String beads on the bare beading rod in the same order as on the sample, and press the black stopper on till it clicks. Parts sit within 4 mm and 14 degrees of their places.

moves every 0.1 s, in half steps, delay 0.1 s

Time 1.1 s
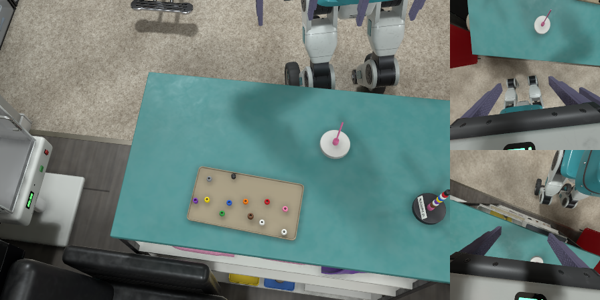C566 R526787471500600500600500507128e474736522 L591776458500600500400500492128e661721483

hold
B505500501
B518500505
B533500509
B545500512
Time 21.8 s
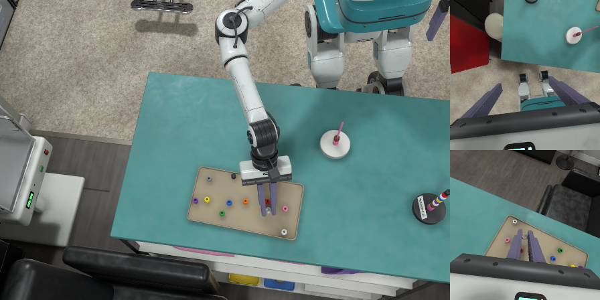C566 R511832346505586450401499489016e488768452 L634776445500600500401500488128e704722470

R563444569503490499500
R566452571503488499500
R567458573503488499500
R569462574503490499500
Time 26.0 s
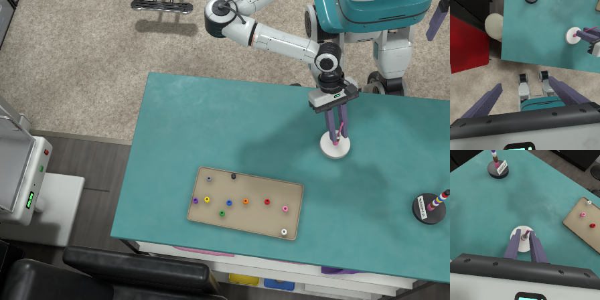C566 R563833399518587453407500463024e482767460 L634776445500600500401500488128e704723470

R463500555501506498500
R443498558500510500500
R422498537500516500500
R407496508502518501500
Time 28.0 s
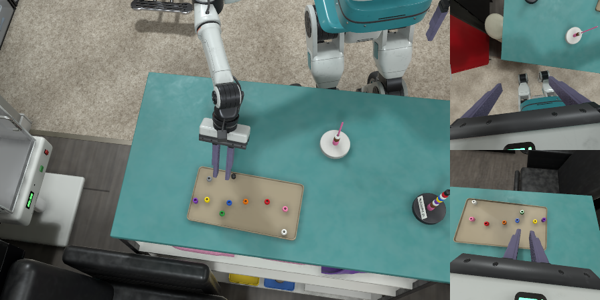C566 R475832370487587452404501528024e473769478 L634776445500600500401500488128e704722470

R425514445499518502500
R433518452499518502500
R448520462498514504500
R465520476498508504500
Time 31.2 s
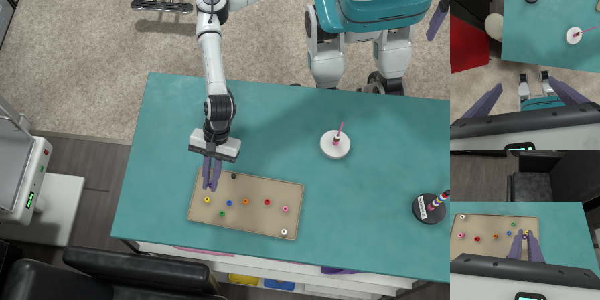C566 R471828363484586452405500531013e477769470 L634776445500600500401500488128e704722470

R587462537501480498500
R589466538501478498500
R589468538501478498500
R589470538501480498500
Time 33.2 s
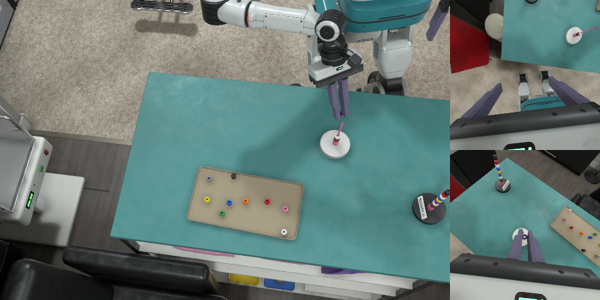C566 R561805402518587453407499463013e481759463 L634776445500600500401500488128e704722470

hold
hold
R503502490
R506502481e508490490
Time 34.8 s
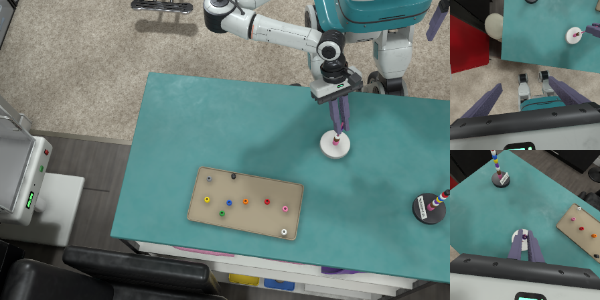C566 R563821398518587454407500463013e482763460 L634776445500600500401500488128e704722470

R501536503
R500520500500500500513
R500510500
hold
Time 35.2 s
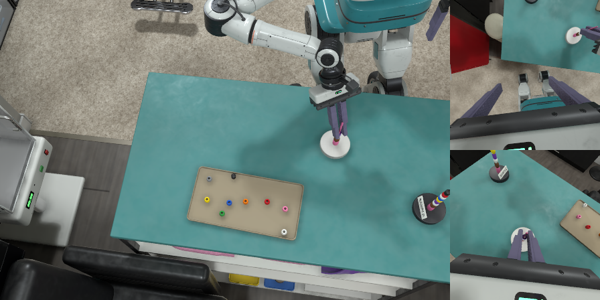C566 R563828398518587453407500463013e482766460 L634776445500600500401500488128e704722470

hold
hold
hold
R492500518
R481500539
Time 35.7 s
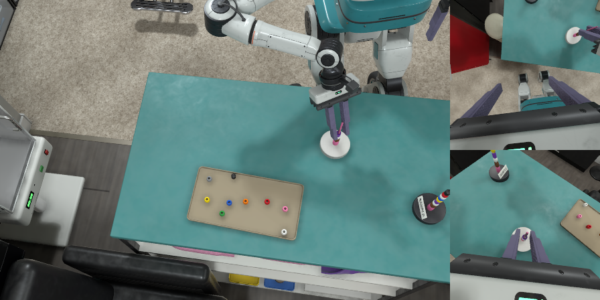C566 R563829399518587453407500463026e482766460 L634776445500600500401500488128e704722470

R457500545501502498500
R435500535501506498500
R418502507500510500500
R408502481500512500500
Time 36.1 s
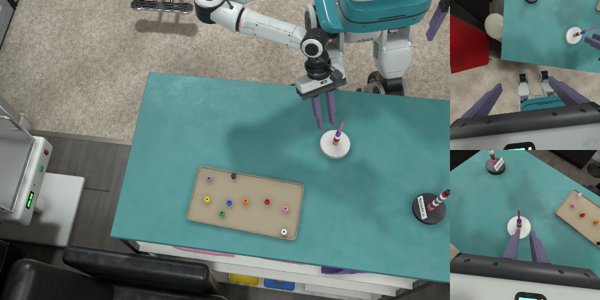C566 R552828407517586453406500466026e475768472 L634776445500600500401500488128e704722470

R405504466500512500500
R407504458500512500500
R411504453502512501500
R411504451500512500500
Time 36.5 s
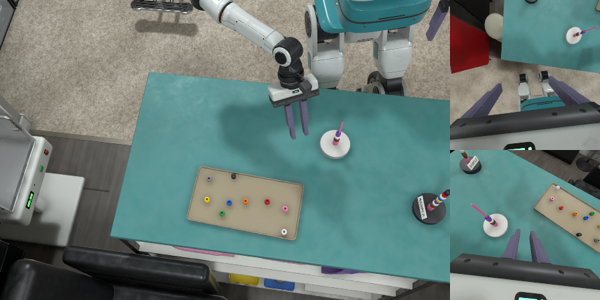C566 R532829399513587452403501475026e471770485 L634776445500600500401500488128e704722470

R412506449499512502500
R412506449499512502500
R414506448500514500500
R415506446500514500500
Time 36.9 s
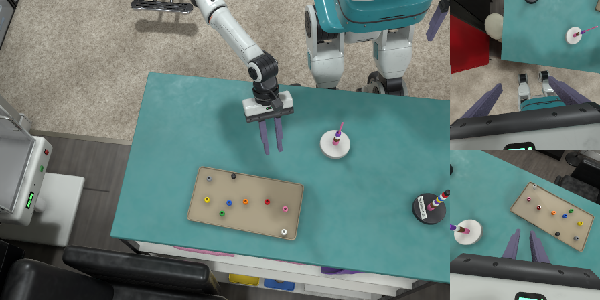C566 R512831388509587451401501483026e471770487 L634776445500600500401500488128e704722470

R416508445499512502500
R415508444499512502500
R415510444499512502500e507492470 Le502500501
R416512445499512502500e510490465
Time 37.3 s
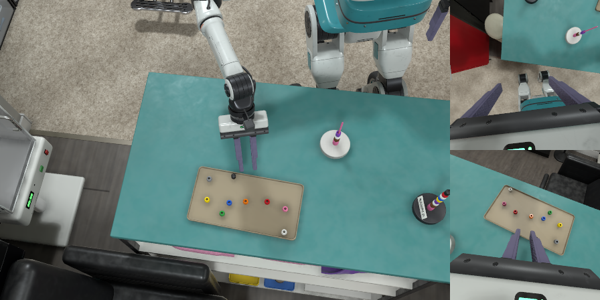C566 R494832376504587451400501493026e472770482 L634776445500600500401500488128e704722470

R416510445497514501500e513494459
R417518447499514502500
R422520450499512502500
R431520455499510502500
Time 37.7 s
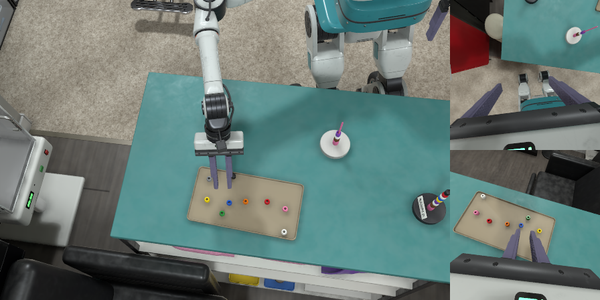C566 R476836364500587451400501502026e475769473 L634776445500600500401500488128e704722470

R448520467499508502500
R464518478
R481510489
R493504496
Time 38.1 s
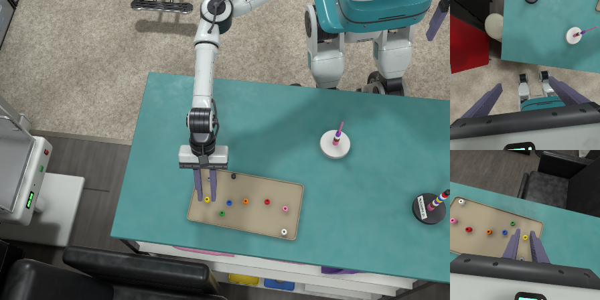C566 R466840357497587450400500506026e479771465 L634776445500600500401500488128e704722470

hold
R500500500500502500500
hold
hold
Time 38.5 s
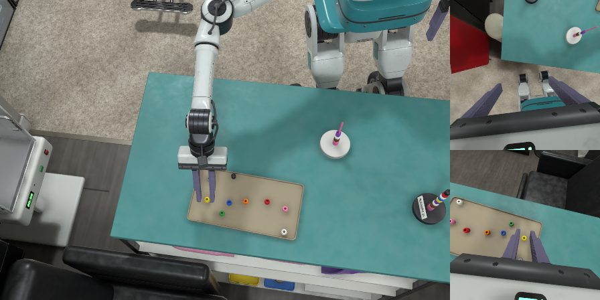C566 R465840357497587450400500507026e479771464 L634776445500600500401500488128e704722470

R500516500
R499532502
R501534503
R502526501
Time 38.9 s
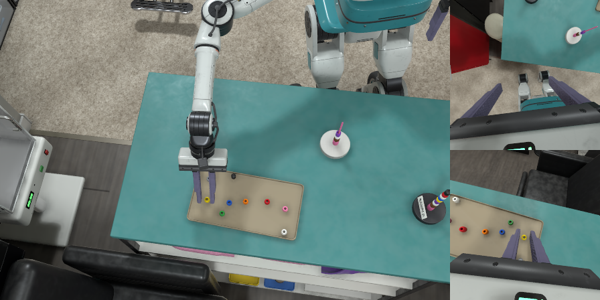C566 R465844358497587450400500507026e480772464 L634776445500600500401500488128e704722470

R503518499
R500510500
hold
hold
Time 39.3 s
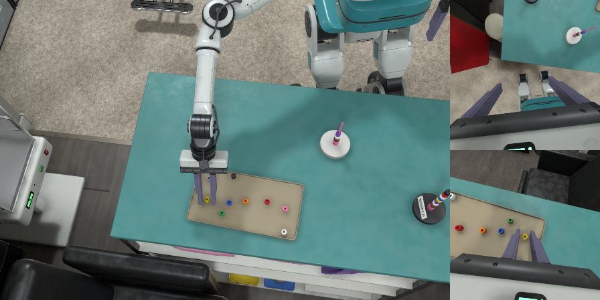C566 R465847358497587450400500507026e480773463 L634776445500600500401500488128e704722470

R500500500499500502474
R500502500
hold
hold
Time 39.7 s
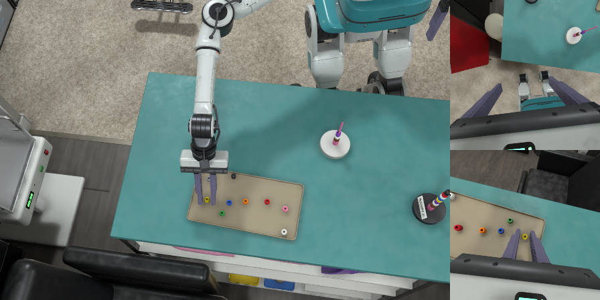C566 R465848358496586450400499507026e480773464 L634776445500600500401500488128e704722470

hold
hold
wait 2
R504482502
R510462503
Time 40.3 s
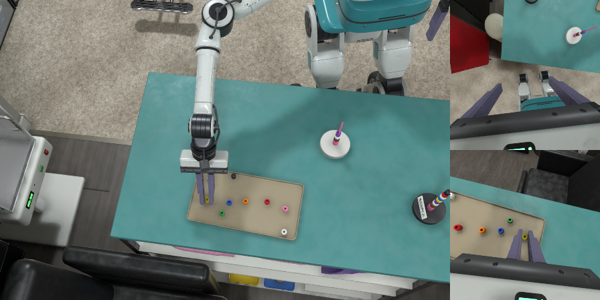C566 R465847358496587450400499507015e480773464 L634776445500600500401500488128e704722470

R524444511500496500500
R539438519501492498500
R558436527501490498500
R573440533500488500500
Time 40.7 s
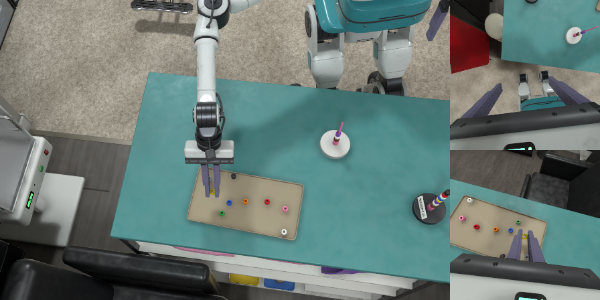C566 R472835361498586450400500503015e477770468 L634776445500600500401500488128e704722470

R582446538500488500500
R585454540501488498500
R586460538503488499500
R588464539503486499500
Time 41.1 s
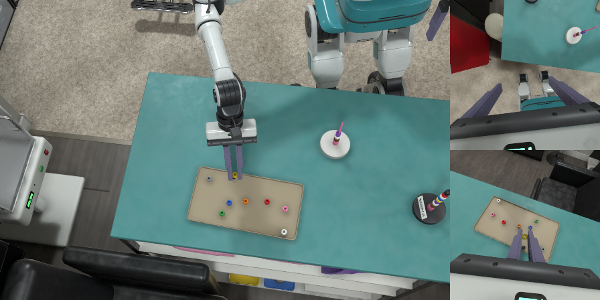C566 R489824369502586449400499495015e474768476 L634776445500600500401500488128e704722470

R591466541501486498500
R592470544501488498500
R590472543501488498500
R591474541503486499500e502488496
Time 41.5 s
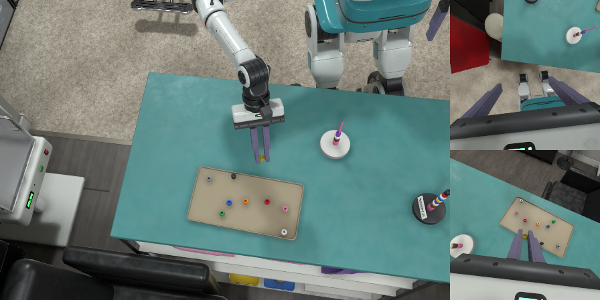C566 R509816378507586450401499486015e473768479 L634776445500600500401500488128e704722470

R593476542503486499500e505486491
R595478543501488498500e506490485
R594480545501488498500e508490482
R592480544501488498500
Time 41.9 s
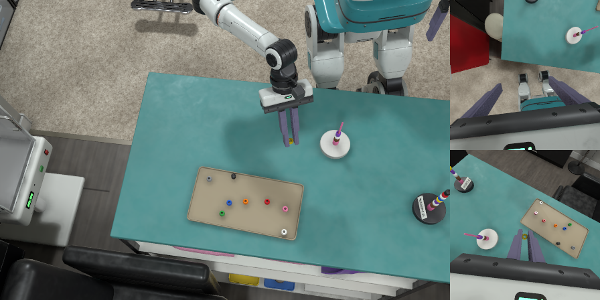C566 R529811388511586451403499477015e473766478 L634776445500600500401500488128e704722470

R593484542503488499500
R593486542502486501500
R587488541500488500500
R580492537501490498500
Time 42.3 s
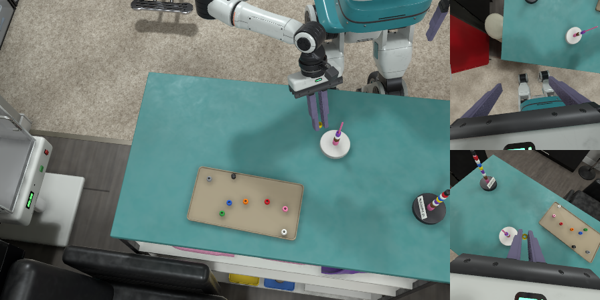C566 R549807397515587452405499468015e476762471 L634776445500600500401500488128e704722470

R561496529501492498500e518480471
R544498520
R524498511500496500500
R507500504500498500500
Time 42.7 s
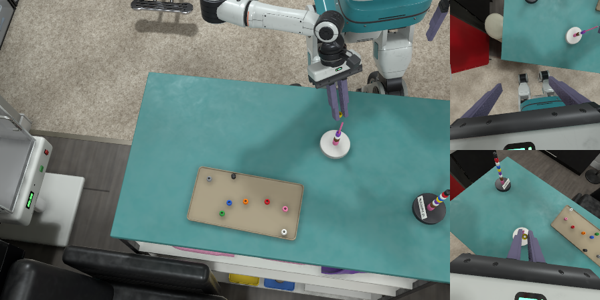C566 R561806403518586453407499463015e480759464 L634776445500600500401500488128e704722470

hold
hold
R504502489
R508502477
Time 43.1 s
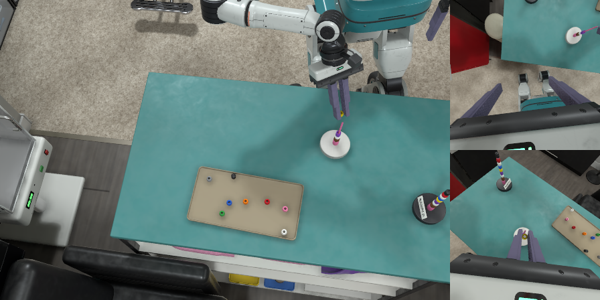C566 R562806403518586453407500463015e481758464 L634776445500600500401500488128e704722470

R508504477
R505506482
R502508492
R501510498
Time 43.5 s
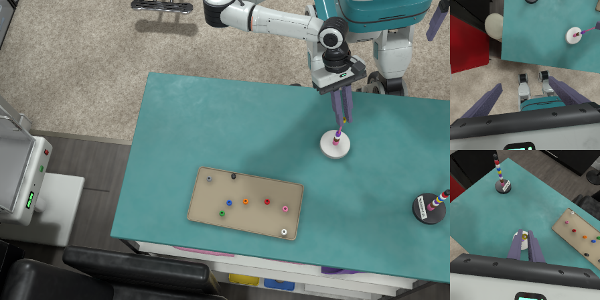C566 R563808398518587453407500463015e483758461 L634776445500600500401500488128e704722470

R500512500
R500514500
R500520500
R500530500
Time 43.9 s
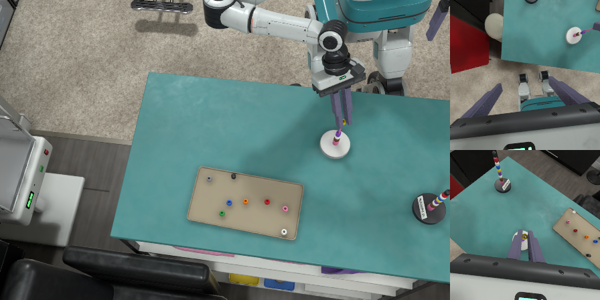C566 R563810398518587453407500463015e483759461 L634776445500600500401500488128e704722470

R500542500
R500552500
R500550500
R499542502
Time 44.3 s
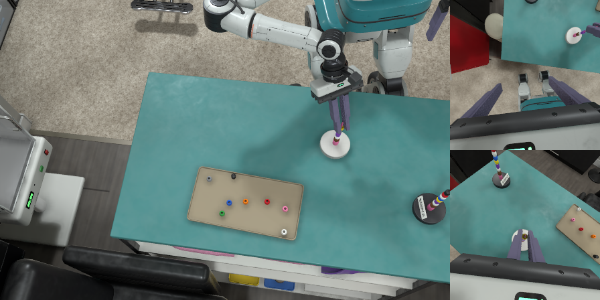C566 R563820398518587453407500463015e482762460 L634776445500600500401500488128e704722470

R499530502
R500518500500500500511
hold
hold
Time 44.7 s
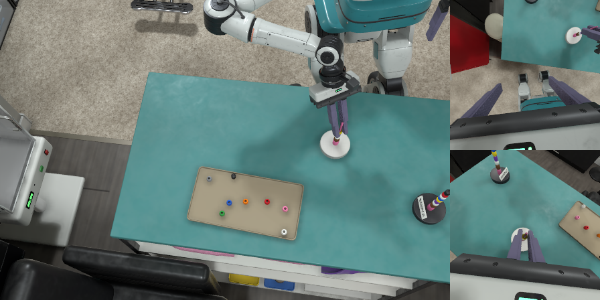C566 R563826398518587453407500463015e482765460 L634776445500600500401500488128e704722470

hold
hold
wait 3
R493500521e489498517
R480500544501500498500e479498539
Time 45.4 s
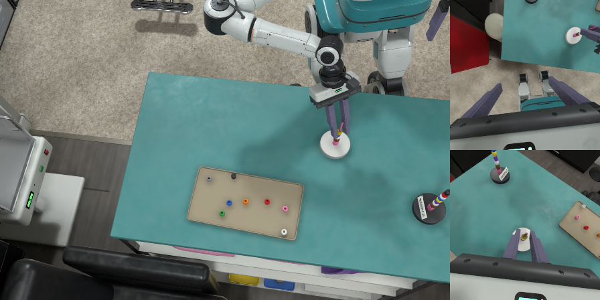C566 R563826398518587453407500463026e482765460 L634776445500600500401500488128e704722470

R459500557501504498500
R441500557500506500500
R421500527500510500500
R405500494500512500500
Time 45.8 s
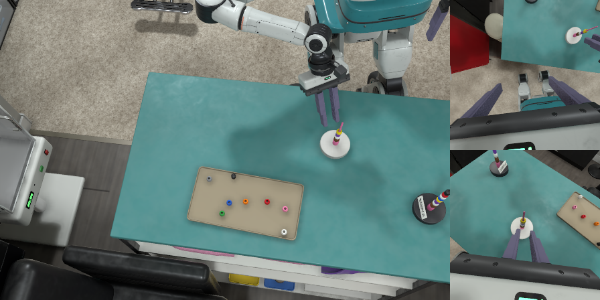C566 R555826409518586453406500465026e475767473 L634776445500600500401500488128e704723470

R403502465502512501500
R407502449502512501500
R410502439502512501500
R414504437500512500500
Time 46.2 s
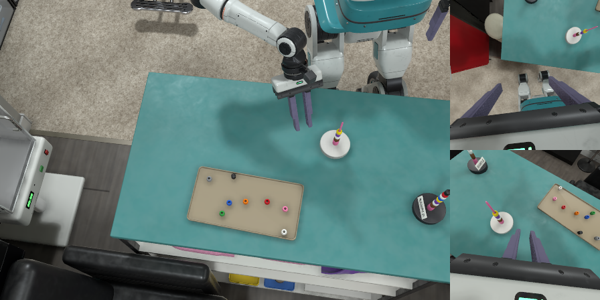C566 R535826403514587452404500473026e471770487 L634776445500600500401500488128e704723470

R419504432499512502500
R420506431499512502500
R421508427499512502500
R422510425499512502500
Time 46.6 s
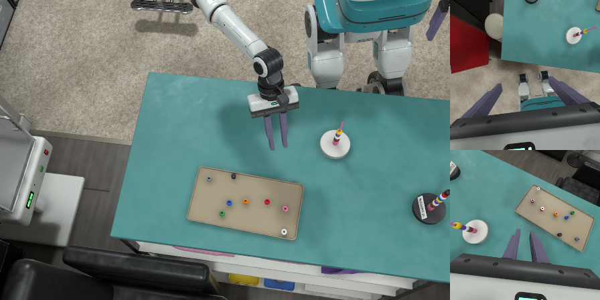C566 R516827389510587451402501482026e471770486 L634776445500600500401500488128e704722470

R425512424499514502500
R425514424497514501500e515490456
R427518425497512501500e519490453
R429522426499512502500e522492448
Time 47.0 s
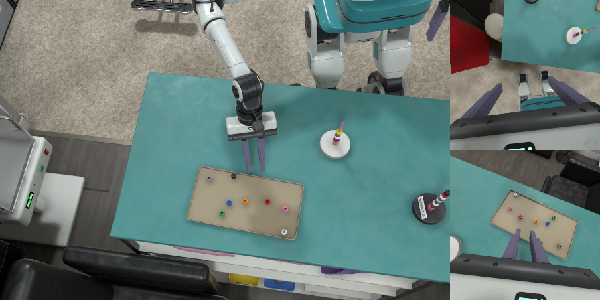C566 R500830373505587451400501491026e473769477 L634776445500600500401500488128e704722470

R435528432499512502500
R443534441499510502500
R457534458497508501500
R472530473497506501500
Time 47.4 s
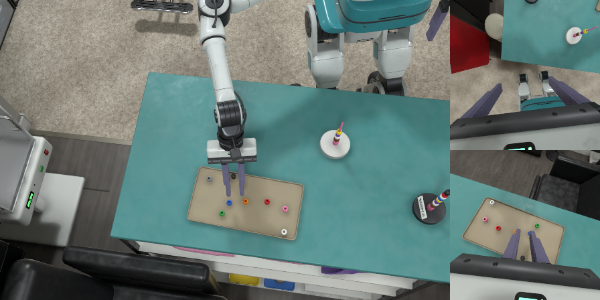C566 R485836358501587451400500499026e479768466 L634776445500600500401500488128e704722470

R486518488
hold
hold
hold
